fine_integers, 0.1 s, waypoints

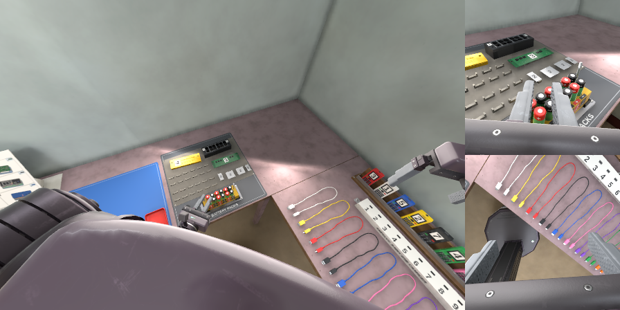R 417 -325 1256, 0 0 -100, 0 -100 0, 110. L 328 217 926, 96 -2 -26, -2 -100 1, 21. Base. Head 20 54. Camera 121 24 1609, 54 20 -81, 34 -94 0
41737,-32499,125593,-31409,5,21,11000,32842,21704,92561,24878,-140,18963,2076,0,0,0,3510,9496

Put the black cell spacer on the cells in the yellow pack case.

41737,-32506,125583,-31413,5,7,11000,35721,25934,95065,26270,-1438,16757,2076,-44,28,2,3428,9468
